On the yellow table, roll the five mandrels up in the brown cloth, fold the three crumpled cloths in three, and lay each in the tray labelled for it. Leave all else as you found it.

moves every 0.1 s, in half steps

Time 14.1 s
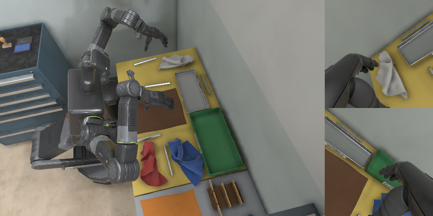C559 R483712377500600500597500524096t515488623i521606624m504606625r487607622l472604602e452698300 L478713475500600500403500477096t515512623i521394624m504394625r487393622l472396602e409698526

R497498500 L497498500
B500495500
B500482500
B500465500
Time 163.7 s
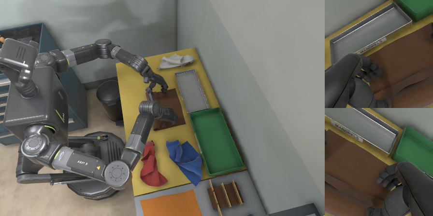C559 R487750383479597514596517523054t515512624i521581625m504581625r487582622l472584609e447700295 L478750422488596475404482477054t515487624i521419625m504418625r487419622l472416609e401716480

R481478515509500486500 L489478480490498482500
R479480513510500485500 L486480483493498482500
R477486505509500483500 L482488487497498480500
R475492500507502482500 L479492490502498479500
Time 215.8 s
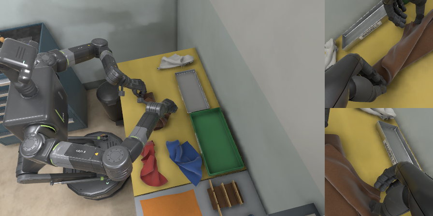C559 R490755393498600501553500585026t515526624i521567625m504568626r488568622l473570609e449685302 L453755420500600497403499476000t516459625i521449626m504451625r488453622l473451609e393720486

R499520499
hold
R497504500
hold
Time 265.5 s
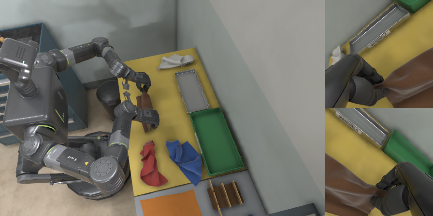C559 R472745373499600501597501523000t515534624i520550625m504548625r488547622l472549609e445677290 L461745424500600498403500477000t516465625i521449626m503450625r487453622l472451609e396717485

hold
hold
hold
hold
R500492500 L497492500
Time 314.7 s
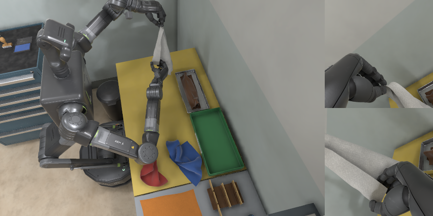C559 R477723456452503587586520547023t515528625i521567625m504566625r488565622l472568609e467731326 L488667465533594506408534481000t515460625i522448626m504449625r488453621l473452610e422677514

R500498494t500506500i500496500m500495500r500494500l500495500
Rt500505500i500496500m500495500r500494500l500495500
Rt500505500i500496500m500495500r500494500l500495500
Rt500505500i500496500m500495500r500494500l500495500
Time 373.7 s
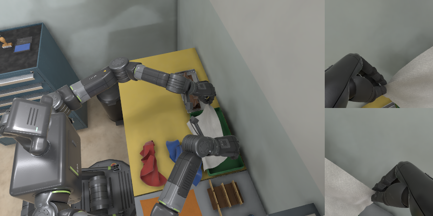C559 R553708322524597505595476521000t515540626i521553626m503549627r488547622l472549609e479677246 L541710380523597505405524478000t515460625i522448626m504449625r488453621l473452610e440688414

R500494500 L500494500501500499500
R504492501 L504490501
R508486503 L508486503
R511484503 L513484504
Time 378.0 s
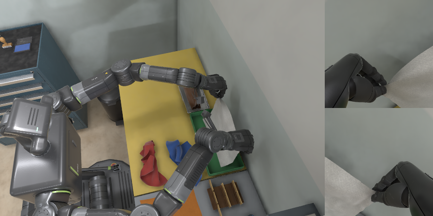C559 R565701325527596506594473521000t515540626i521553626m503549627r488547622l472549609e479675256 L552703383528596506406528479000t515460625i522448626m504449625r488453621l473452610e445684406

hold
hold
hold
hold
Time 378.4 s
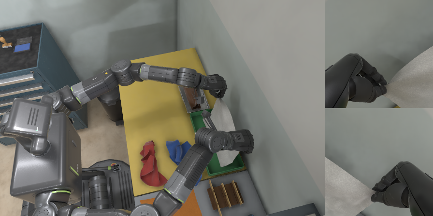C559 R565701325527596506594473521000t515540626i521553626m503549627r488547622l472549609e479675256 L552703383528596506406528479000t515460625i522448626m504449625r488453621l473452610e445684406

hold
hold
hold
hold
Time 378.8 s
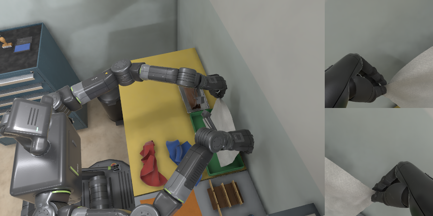C559 R565701325527596506594473521000t515540626i521553626m503549627r488547622l472549609e479675256 L552703383528596506406528479000t515460625i522448626m504449625r488453621l473452610e445684406

hold
hold
hold
hold
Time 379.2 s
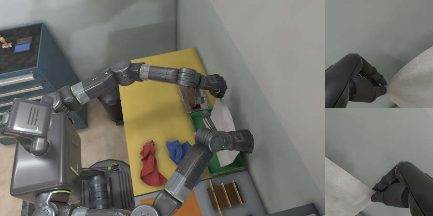C559 R565701325527596506594473521000t515540626i521553626m503549627r488547622l472549609e479675256 L552703383528596506406528479000t515460625i522448626m504449625r488453621l473452610e445684406

hold
hold
hold
hold
hold
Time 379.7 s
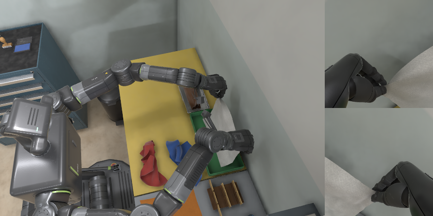C559 R565701325527596506594473521000t515540626i521553626m503549627r488547622l472549609e479675256 L552703383528596506406528479000t515460625i522448626m504449625r488453621l473452610e445684406

hold
hold
hold
hold
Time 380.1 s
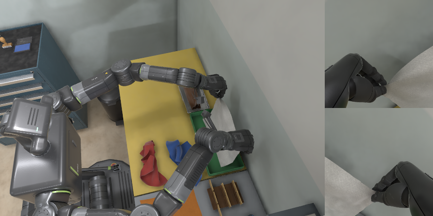C559 R565701325527596506594473521000t515540626i521553626m503549627r488547622l472549609e479675256 L552703383528596506406528479000t515460625i522448626m504449625r488453621l473452610e445684406

hold
hold
hold
hold
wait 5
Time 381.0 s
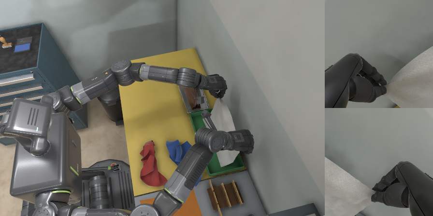C559 R565701325527596506594473521000t515540626i521553626m503549627r488547622l472549609e479675256 L552703383528596506406528479000t515460625i522448626m504449625r488453621l473452610e445684406

hold
hold
hold
hold
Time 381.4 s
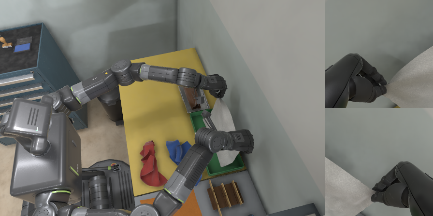C559 R565701325527596506594473521000t515540626i521553626m503549627r488547622l472549609e479675256 L552703383528596506406528479000t515460625i522448626m504449625r488453621l473452610e445684406

hold
hold
hold
hold
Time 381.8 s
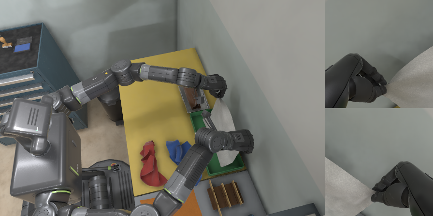C559 R565701325527596506594473521000t515540626i521553626m503549627r488547622l472549609e479675256 L552703383528596506406528479000t515460625i522448626m504449625r488453621l473452610e445684406

hold
hold
hold
hold
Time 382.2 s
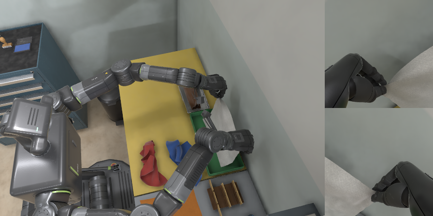C559 R565701325527596506594473521000t515540626i521553626m503549627r488547622l472549609e479675256 L552703383528596506406528479000t515460625i522448626m504449625r488453621l473452610e445684406

hold
hold
hold
hold
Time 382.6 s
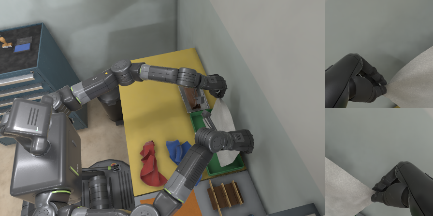C559 R565701325527596506594473521000t515540626i521553626m503549627r488547622l472549609e479675256 L552703383528596506406528479000t515460625i522448626m504449625r488453621l473452610e445684406

hold
hold
hold
hold
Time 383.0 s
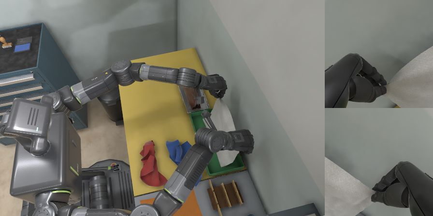C559 R565701325527596506594473521000t515540626i521553626m503549627r488547622l472549609e479675256 L552703383528596506406528479000t515460625i522448626m504449625r488453621l473452610e445684406

hold
hold
hold
hold
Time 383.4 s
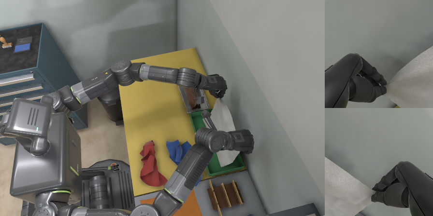C559 R565701325527596506594473521000t515540626i521553626m503549627r488547622l472549609e479675256 L552703383528596506406528479000t515460625i522448626m504449625r488453621l473452610e445684406

hold
hold
hold
hold
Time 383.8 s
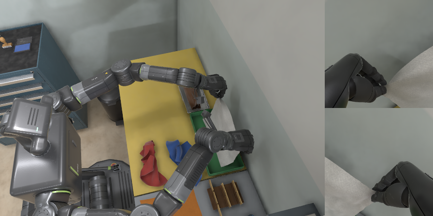C559 R565701325527596506594473521000t515540626i521553626m503549627r488547622l472549609e479675256 L552703383528596506406528479000t515460625i522448626m504449625r488453621l473452610e445684406

hold
hold
hold
hold
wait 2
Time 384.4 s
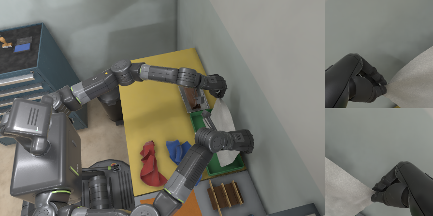C559 R565701325527596506594473521000t515540626i521553626m503549627r488547622l472549609e479675256 L552703383528596506406528479000t515460625i522448626m504449625r488453621l473452610e445684406

hold
R493496499 L493498499499500501500
R489496497 L489498497
R483496494 L482496496500502503500
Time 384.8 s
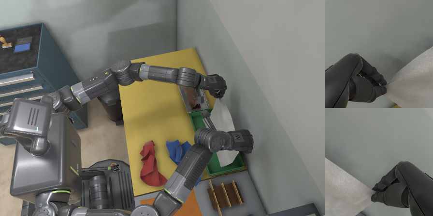C559 R564701325527596506594473521000t515540626i521553626m503549627r488547622l472549609e479675255 L552703383527596506406528479000t515460625i522448626m504449625r488453621l473452610e445684406

R480496494500500503500 L477496494500502503500
R475496494 L473496493500500503500
R470496496499498504500 L470496493499500504500
R469498491 L470496493499500504500
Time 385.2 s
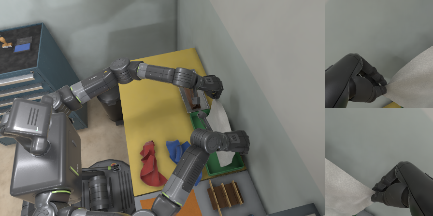C559 R560701324525597506594474521000t515540626i521553626m503549627r488547622l472549609e479674252 L547703382525597506406526479000t515460625i522448626m504449625r488453621l473452610e443684409

R469496491499500504500 L469496494499500504500
R469496491499500504500 L469496494499500504500
R470496493500500506500 L469496491500500506500
R472498494 L473496493500500506500
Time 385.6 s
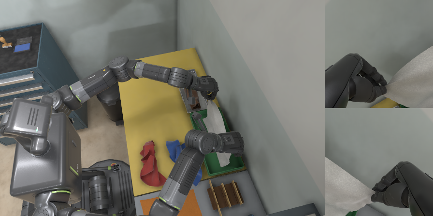C559 R554701323523597505595477522000t515540626i521553626m503549627r488547622l472549609e478673248 L542703381522597505405523479000t515460625i522448626m504449625r488453621l473452610e441684412

R476496493500500503500 L476496493
R480496494 L480498494
R484496496499500501500 L484498496499500501500
L490498499
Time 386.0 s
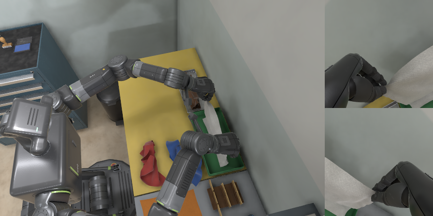C559 R551700322521598505595478522000t515540626i521553626m503549627r488547622l472549609e478673246 L538703379521598505405521479000t515460625i522448626m504449625r488453621l473452610e440684413

hold
R497498500
hold
hold
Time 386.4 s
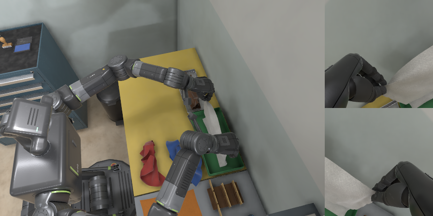C559 R550700322521598505595478522000t515540626i521553626m503549627r488547622l472549609e478673246 L538703380520598504404521479000t515460625i522448626m504449625r488453621l473452610e440684414

hold
hold
hold
hold
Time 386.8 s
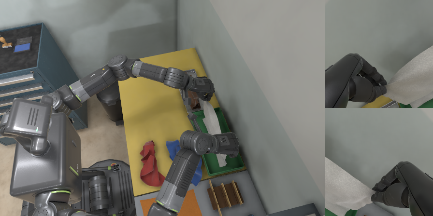C559 R550700322521598505595478522000t515540626i521553626m503549627r488547622l472549609e478673246 L538703380520598504404521479000t515460625i522448626m504449625r488453621l473452610e440684414

hold
hold
hold
hold
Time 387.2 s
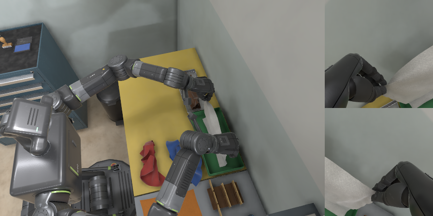C559 R550700322521598505595478522000t515540626i521553626m503549627r488547622l472549609e478673246 L538703380520598504404521479000t515460625i522448626m504449625r488453621l473452610e440684414

hold
hold
hold
hold
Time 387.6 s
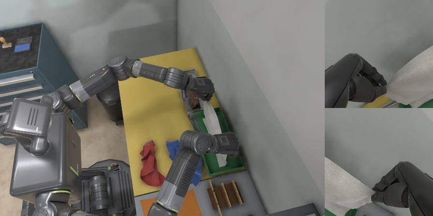C559 R550700322521598505595478522000t515540626i521553626m503549627r488547622l472549609e478673246 L538703380520598504404521479000t515460625i522448626m504449625r488453621l473452610e440684414

hold
hold
hold
hold
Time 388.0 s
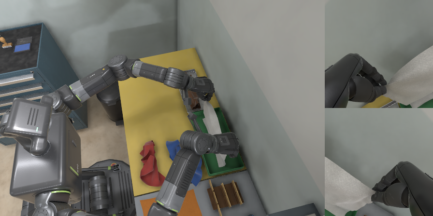C559 R550700322521598505595478522000t515540626i521553626m503549627r488547622l472549609e478673246 L538703380520598504404521479000t515460625i522448626m504449625r488453621l473452610e440684414

hold
hold
hold
hold
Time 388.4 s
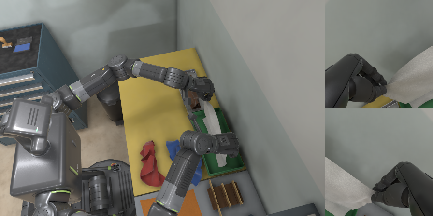C559 R550700322521598505595478522000t515540626i521553626m503549627r488547622l472549609e478673246 L538703380520598504404521479000t515460625i522448626m504449625r488453621l473452610e440684414

hold
hold
hold
hold
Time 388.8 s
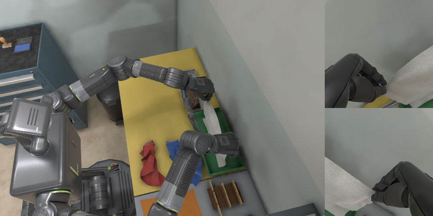C559 R550700322521598505595478522000t515540626i521553626m503549627r488547622l472549609e478673246 L538703380520598504404521479000t515460625i522448626m504449625r488453621l473452610e440684414

hold
hold
hold
hold
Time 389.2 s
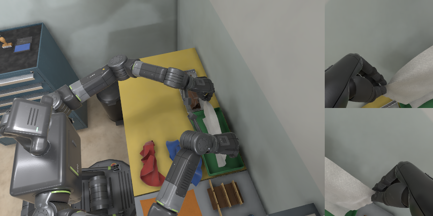C559 R550700322521598505595478522000t515540626i521553626m503549627r488547622l472549609e478673246 L538703380520598504404521479000t515460625i522448626m504449625r488453621l473452610e440684414

hold
hold
hold
hold
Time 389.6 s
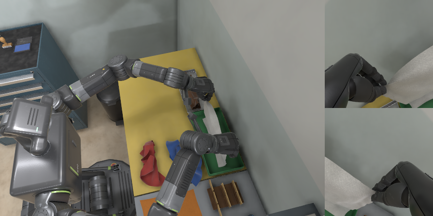C559 R550700322521598505595478522000t515540626i521553626m503549627r488547622l472549609e478673246 L538703380520598504404521479000t515460625i522448626m504449625r488453621l473452610e440684414

hold
hold
hold
hold
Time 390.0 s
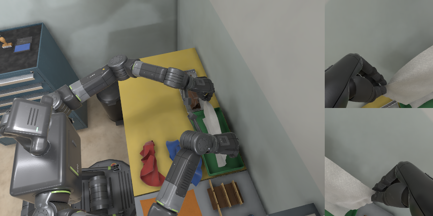C559 R550700322521598505595478522000t515540626i521553626m503549627r488547622l472549609e478673246 L538703380520598504404521479000t515460625i522448626m504449625r488453621l473452610e440684414

hold
hold
hold
R503500500 L500500500
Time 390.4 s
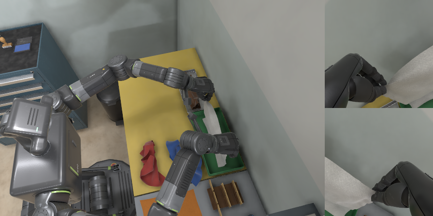C559 R550700322521598505595478522000t515540626i521553626m503549627r488547622l472549609e478673246 L538703380520598504404521479000t515460625i522448626m504449625r488453621l473452610e440684414

R507502501 L506502500
R511506503 L511504503501500499500e504498493
R513508504501500499500 L516506504500500497500e504498493
R517510506 L518508504501500496500
